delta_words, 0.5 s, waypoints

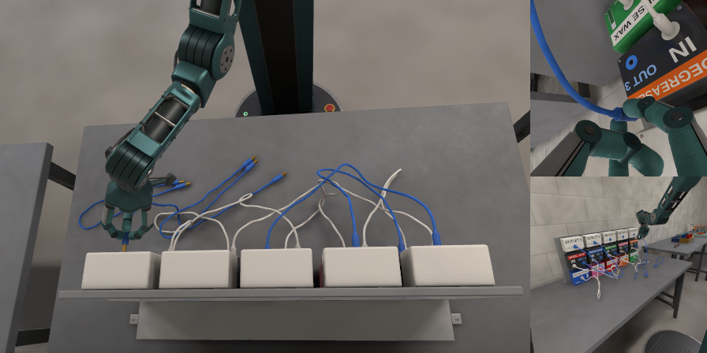R -394 785 156, -35 75 -57, 25 -51 -82, 21, tips 0 29 106, 12 7 152, -11 7 152. Base. Camera 1799, -11 94 32, 99 11 0

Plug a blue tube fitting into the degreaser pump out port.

R right 1 down 52 tipaway 0 close 15t500500501i480489487m519488488 B500500500
